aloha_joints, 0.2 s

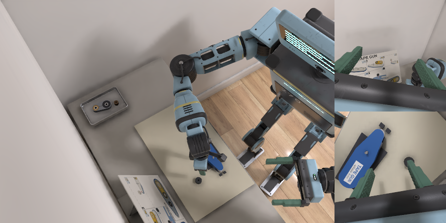R joints 101 32 -84 93 -93 86 -69, 503 -123 93, -10 13 -99, 77 63 0, 68. L joints 80 32 -18 129 -125 68 15, 515 118 480, 72 -69 -7, -69 -71 -11, 110. Torso joints 423. Base. Camera 911 126 1444, -31 -34 -89, -73 69 -2
[1.394, 0.556, -0.313, 2.259, -2.175, 1.189, 0.258, 1.00, 1.762, 0.559, -1.463, 1.629, -1.624, 1.498, -1.203, 0.62, 0.423, 0.000, 0.000, 0.000]

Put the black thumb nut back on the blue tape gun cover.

[1.393, 0.556, -0.313, 2.259, -2.174, 1.188, 0.257, 1.00, 1.798, 0.458, -1.507, 1.527, -1.690, 1.521, -1.509, 0.62, 0.423, 0.000, 0.000, 0.000]
